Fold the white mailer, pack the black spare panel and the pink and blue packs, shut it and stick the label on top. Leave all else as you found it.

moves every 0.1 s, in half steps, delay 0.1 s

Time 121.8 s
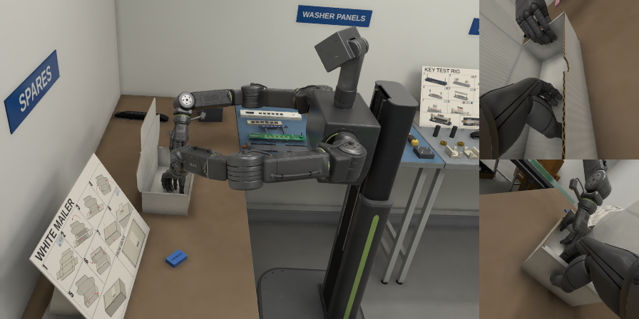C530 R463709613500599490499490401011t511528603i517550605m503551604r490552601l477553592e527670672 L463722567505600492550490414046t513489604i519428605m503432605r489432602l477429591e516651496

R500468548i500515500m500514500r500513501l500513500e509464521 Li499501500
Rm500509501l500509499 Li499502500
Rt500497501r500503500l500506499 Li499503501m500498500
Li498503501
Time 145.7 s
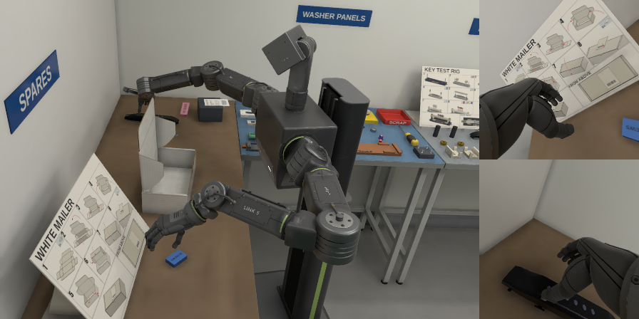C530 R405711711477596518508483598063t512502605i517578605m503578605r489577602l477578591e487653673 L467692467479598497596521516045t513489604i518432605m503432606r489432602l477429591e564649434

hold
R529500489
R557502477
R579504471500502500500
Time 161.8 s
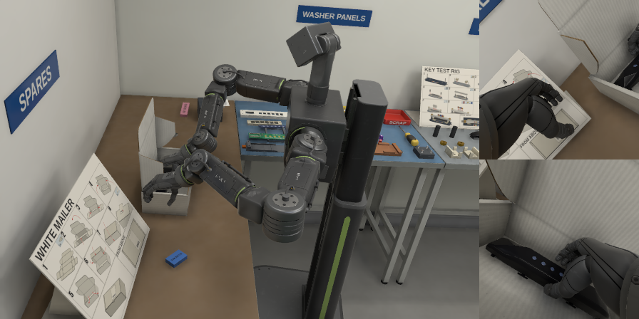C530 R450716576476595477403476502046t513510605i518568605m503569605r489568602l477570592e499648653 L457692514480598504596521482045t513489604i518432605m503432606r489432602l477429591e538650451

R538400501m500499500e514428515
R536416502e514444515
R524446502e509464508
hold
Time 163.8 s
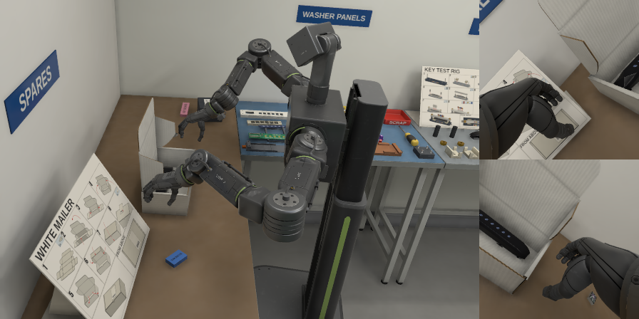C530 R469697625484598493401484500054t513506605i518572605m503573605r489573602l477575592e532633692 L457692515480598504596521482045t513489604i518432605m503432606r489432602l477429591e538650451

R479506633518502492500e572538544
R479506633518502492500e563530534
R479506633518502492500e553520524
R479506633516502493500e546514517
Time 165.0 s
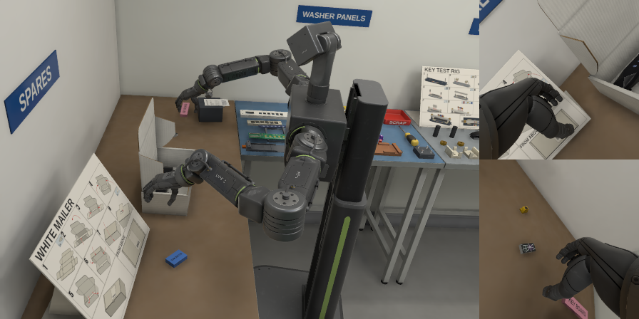C530 R458700693497598521400497499054t513506605i518572605m503573605r489573602l477575592e554644703 L457692515480598504596521482045t513489604i518432605m503432606r489432602l477429591e538649451

R478506630517502494500e473494491
R477506632517502494500e466492487
R478504630520502493500
R478506630520502493500
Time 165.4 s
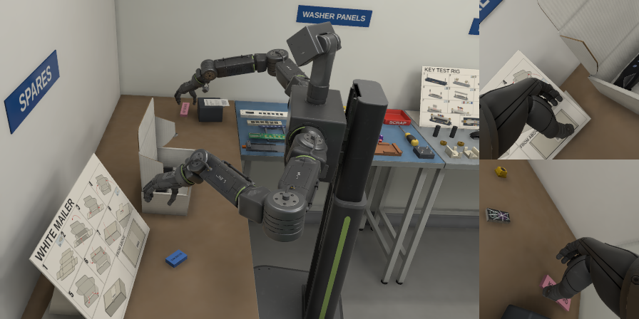C530 R455702715502596529400502500054t513506605i518572605m503573605r489573602l477575592e551644702 L457692515479598504596521482045t513489604i518432605m503432606r489432602l477429591e538650451

R478512626517500494500
R482542600514500496500
R488570569511500497500
R494566534
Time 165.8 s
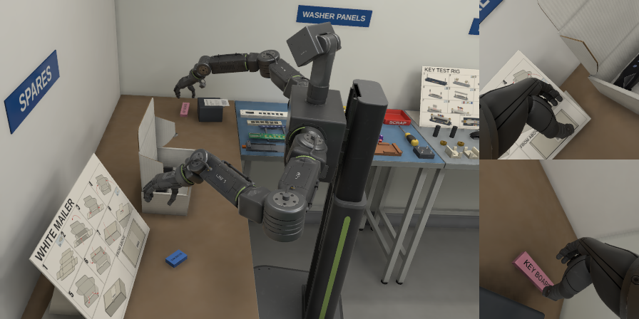C530 R452703735505593537400506501054t513506605i518572605m503573605r489573602l477575592e542646699 L457692515479598504596521482045t513489604i518432605m503432606r489432602l477429591e538650451

R497540512
hold
hold
hold
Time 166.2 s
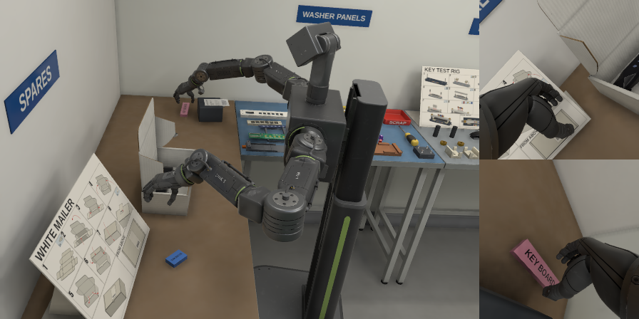C530 R451713741507591540400507501054t513506605i518572605m503573605r489573602l477575592e538650697 L457692515480598504596521482045t513489604i518432605m503432606r489432602l477429591e538650451

hold
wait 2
R503498495
hold
hold
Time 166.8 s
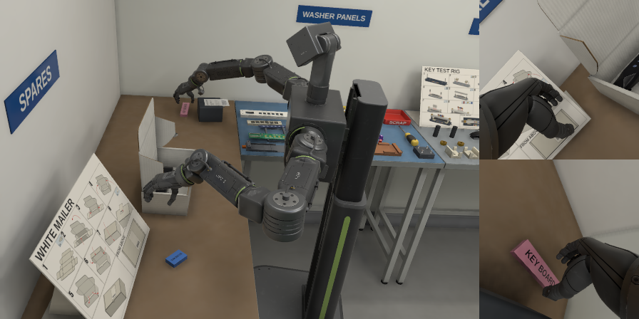C530 R451713741506591541400506501054t513506605i518572605m503573605r489573602l477575592e537650697 L457692515480598504596521482045t513489604i518432605m503432606r489432602l477429591e538650451

hold
R498518499
R497540501500502500500
R497554501
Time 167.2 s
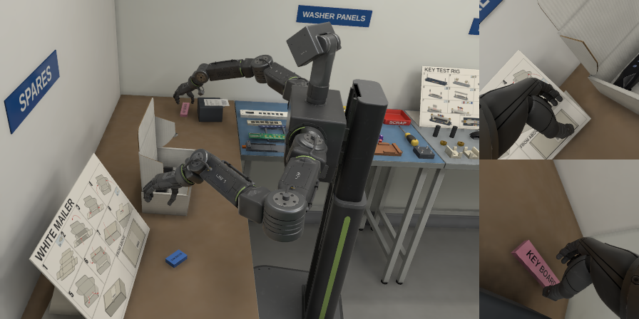C530 R451714741506591540400506501054t513506605i518572605m503573605r489573602l477575592e537650697 L457692515480598504596521482045t513489604i518432605m503432606r489432602l477429591e538650451

R500554500
R503536499
Re487504495
hold
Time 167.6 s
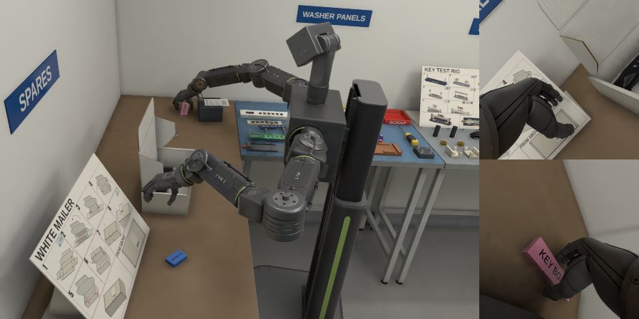C530 R450722741507591540400506502054t513506605i517572605m503573605r489573602l477575592e534655696 L457692515480598504596521482045t513489604i518432605m503432606r489432602l477429591e538650451

hold
hold
hold
Rt500505500i501495500m500495500r500495500l500496500
hold
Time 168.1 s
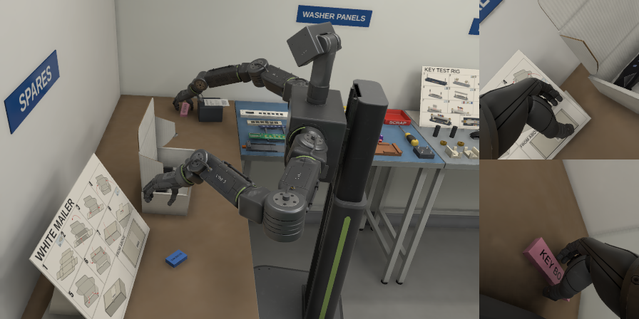C530 R450722741506591541400506502054t513506605i517572605m503573605r489573602l477575592e534654695 L457692515480598504596521482045t513489604i518432605m503432606r489432602l477429591e538650451

Rt500505500m500495500r500495500l500496500
Rt500504500i501495500m500495500r500495500l500497500
Rt500504500i501495500m500495500r500495500l500496500
Rt500504500m500495500r500495500
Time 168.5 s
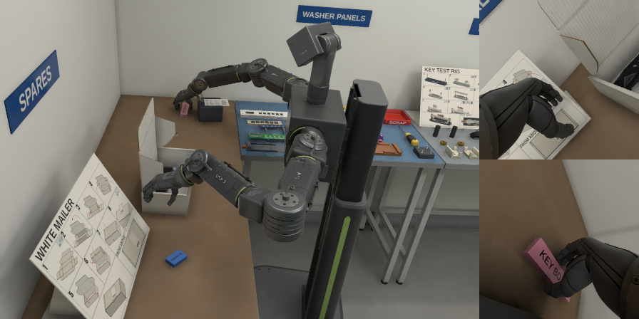C530 R450722741506591540400506502046t513511605i517571605m503567605r489568602l477570592e534654695 L457692515480598504596521482045t513489604i518432605m503432606r489432602l477429591e538650451

Rt500504500m500495500r500495500l500497500
Rt500504500i501495500m500495500r500495500l500496500
Rt500504500m500495500r500494500
Rt500499500i501499501m500499500r500497500l500496500
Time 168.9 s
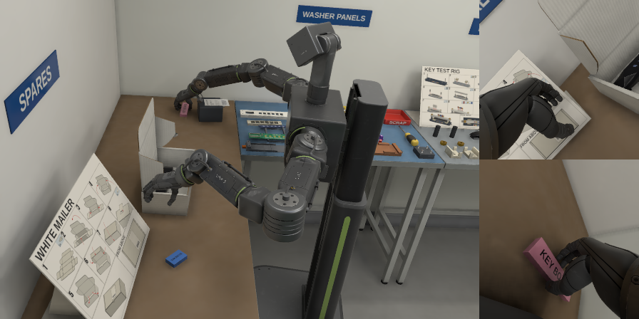C530 R450722741506591541400506502038t513516605i517571605m503561606r490561602l477565592e534654695 L457692515480598504596521482045t513489604i518432605m503432606r489432602l477429591e538650451

Rt500504499i500497500m500499499r500501500
Rt500509498i500494500m500498499
Rt500512498i500492500m500497499
Rm500496499
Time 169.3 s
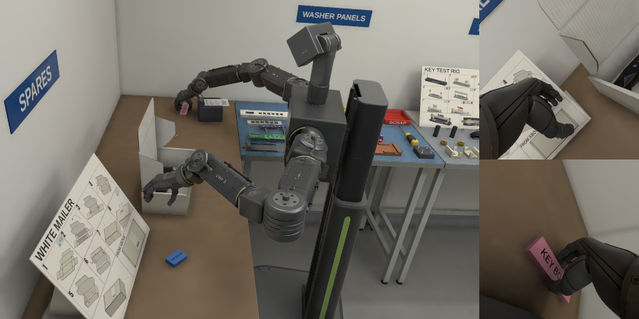C530 R450722741506591540400506502035t513518604i517571605m503560605r489559602l477561592e534654695 L457692515480598504596521482045t513489604i518432605m503432606r489432602l477429591e538650451

Ri501492500m501492498r500499500l500499500
Rt499508498m501490497r500498500l499498500
R504490500r500497500
R504468500t499509498m500490497l500498500
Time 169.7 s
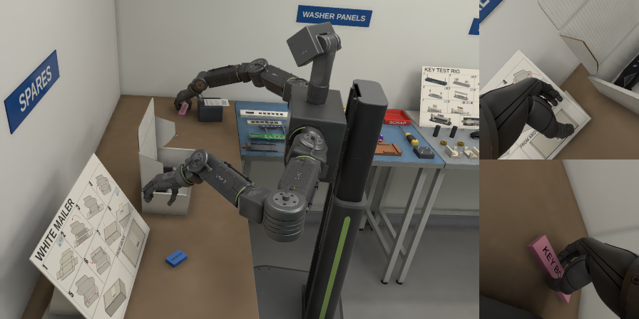C530 R450722741506591541400506502030t514521604i517566605m503561606r490559602l477560592e534654695 L457692515480598504596521482045t513489604i518432605m503432606r489432602l477429591e538650451

R503436499m500490497
R503408499t499505499m500492498r500499500
R502392497
R503386499t499506499i500500499
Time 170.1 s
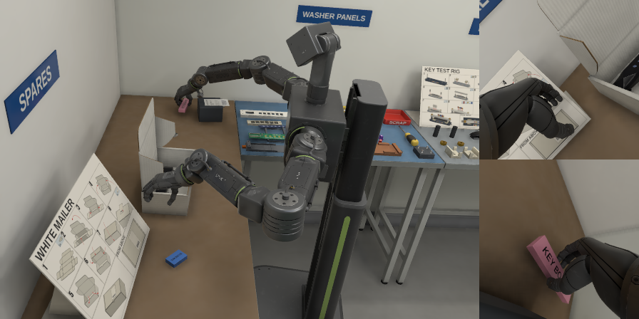C530 R450714741507591540400506502028t513520604i517563605m503560606r490557602l477559592e536650697 L457692515480598504596521482045t513489604i518432605m503432606r489432602l477429591e538650451

R503404499
R503440499t498503500i500502500m501494499
R503474499
hold
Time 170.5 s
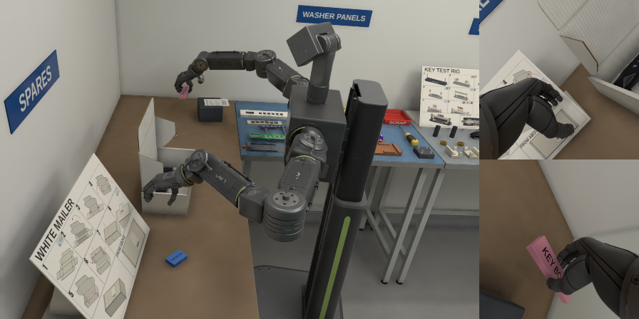C530 R451698741507591540400506502029t513519604i517563605m503559606r490556602l477558592e539645698 L457692515480598504596521482045t513489604i518432605m503432606r489432602l477429591e538650451

Rt499506499m500495498
hold
R503496490
R511490453
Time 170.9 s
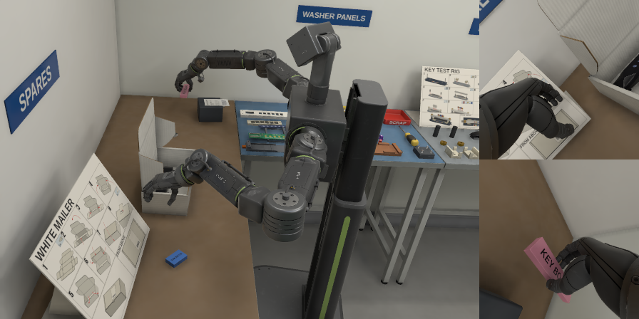C530 R451698741507591540400507502031t512518605i517564605m504559606r490556602l477558592e539644698 L457692515480598504596521482045t513489604i518432605m503432606r489432602l477429591e538650451

R519484419
R519484423t500506499
R512488451t500507499i500499500
Rt500509499i500498500
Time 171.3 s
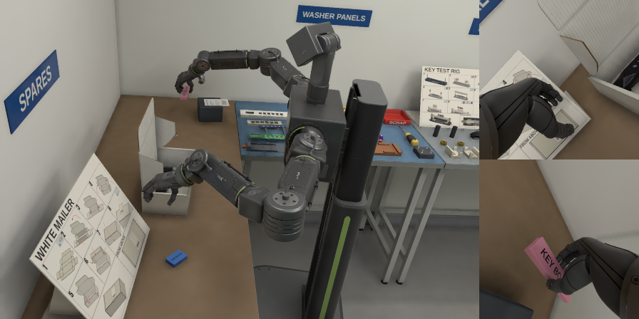C530 R452696732507591541400506502031t512518605i517564605m503559606r490556602l477558592e545642700 L457692515480598504596521482045t513489604i518432605m503432606r489432602l477429591e538650451

Rt500507499i500499500
Rt499504499i500501500
hold
hold
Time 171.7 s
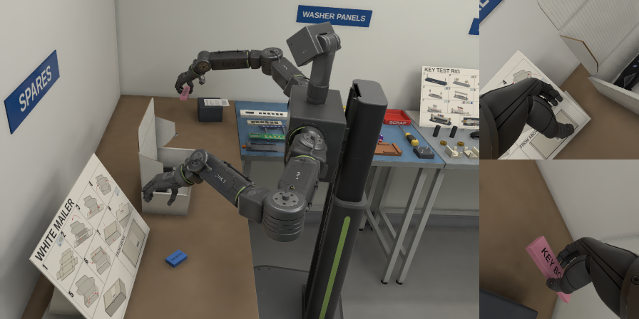C530 R452696730507591541400507502029t513519605i517563605m503560606r490556602l477558592e545642700 L457692515480598504596521482045t513489604i518432605m503432606r489432602l477429591e538650451

hold
R503498499
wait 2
B498502499
R503498499 B493510495
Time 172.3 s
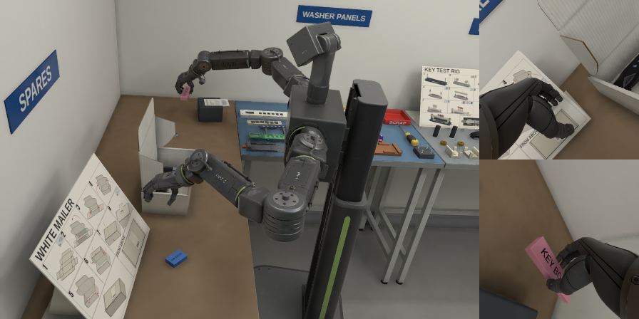C530 R453696730507591540400507502031t513518605i518564605m503559606r490556602l477558592e546642700 L457692515480598504596521482045t513489604i518432605m503432606r489432602l477429591e538650451

B484521489
B476532484
B469541479
B464547476
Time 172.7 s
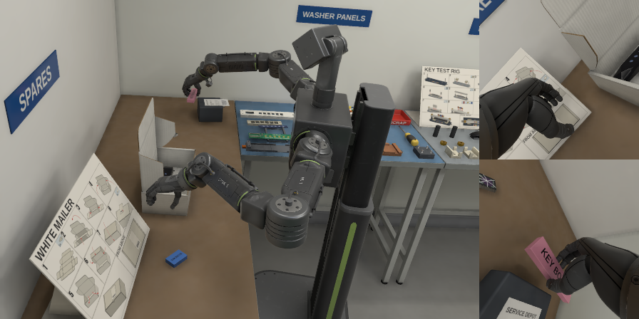C530 R461696726508591540400507505031t513518605i518564605m503559606r490556602l477558592e554642694 L460692511480598504596521480045t513489604i518432605m503432606r489432602l477429591e540650444

B461552474
B460553473
B462552473
B464548475
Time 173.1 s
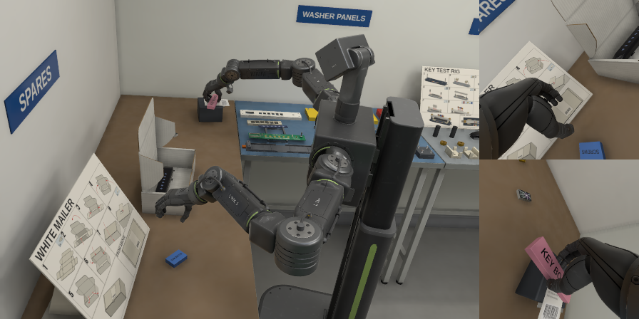C530 R489696709511591539401507513031t513518605i517564605m503559606r490556602l477558592e575642673 L470692495480598506594521472045t513489604i518432605m503432606r489432602l477429591e542650425

B469542479
B475533483
B483522488
B491511494
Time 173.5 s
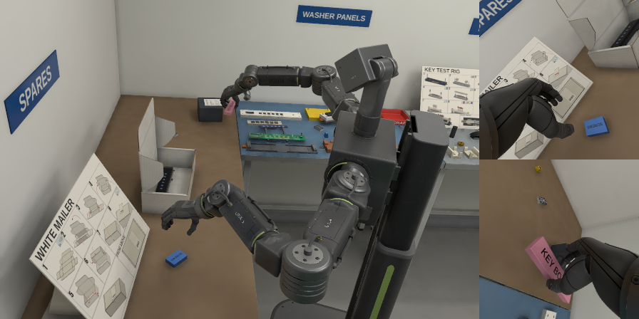C530 R507695696513591539402506519031t513518605i518564605m503559606r490556602l477558592e592642654 L475692484480598508592521467045t513489604i518432605m503432606r489432602l477429591e544650409

hold
hold
hold
hold
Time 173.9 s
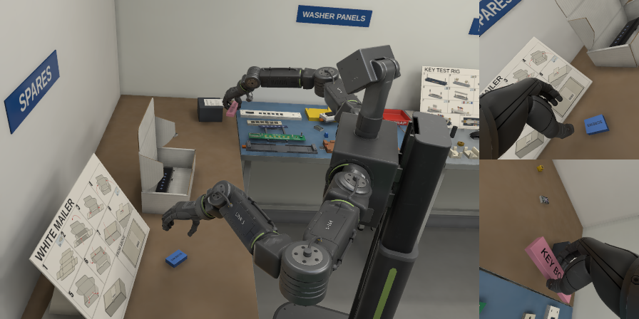C530 R508696696514591539402507519031t513518605i518564605m503559606r490556602l477558592e594642651 L475692484481598507592521466045t513489604i518432605m503432606r489432602l477429591e544650406

hold
hold
hold
hold
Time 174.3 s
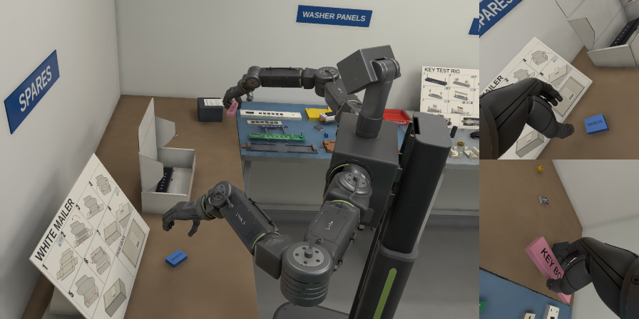C530 R508695696514591539402506519031t513518605i517564605m503559606r490556602l477558592e595642651 L476692483480598507592521466045t513489604i518432605m503432606r489432602l477429591e544650406

hold
hold
R484498456500498500500
R467500414500496500500
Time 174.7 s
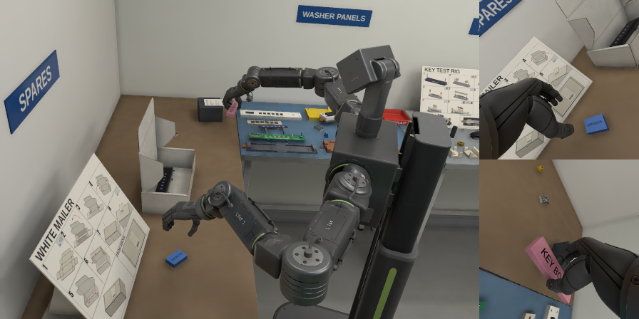C530 R508696696514591539402507519031t513518605i518564605m503559606r490556602l477558592e595642651 L476692483481598507592521466045t513489604i518432605m503432606r489432602l477429591e544650406

R452500378500494500500
R450500367500492500500t500506499i500499500e467484490
R448500366500492500500t500508499
R448500366500492500500t500509499i500498500m500494499
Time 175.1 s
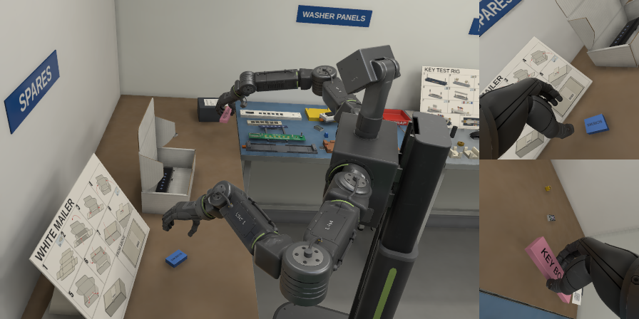C530 R500696677513591539401507516030t513519605i517564605m503559606r490556602l477558592e592641650 L476692483481598507592521466045t513489604i518432605m503432606r489432602l477429591e544650406

R450500367499494502500t500510498i500498500m500493498
R450500367499494502500i500498500e438486476
R450500367500492500500t500510497i500497499m501491497e432484470
R449500369500492500500t500511497i500496499m501489497r500498500l500498500e424484463
